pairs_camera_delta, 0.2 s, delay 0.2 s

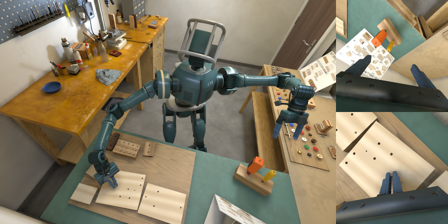R -288 392 885, 25 84 48, -71 50 -50, 6. L 560 110 781, -10 93 35, 97 3 22, 110. Base. Camera 978, 5 -67 -74

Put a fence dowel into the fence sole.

R: position x=+1 y=+1 z=-1 grip=+13 | L: position x=+0 y=+0 z=+0 | base forward=+0 left=+0 turn_left=+0.0
